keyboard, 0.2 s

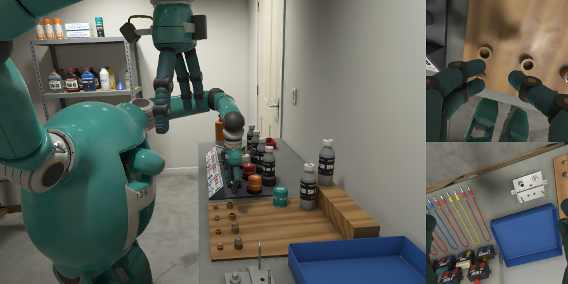R -53 80 431, 0 100 0, 22 0 98, 126, tips 0 -75 146, 12 74 147, -12 74 147. L 54 447 947, -2 99 10, 23 10 -97, 24, tips 0 21 145, 12 -20 147, -12 -20 147. Base. Camera 572, -1 29 96, 100 4 0

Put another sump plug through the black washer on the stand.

L> a1 f7 s48 e4
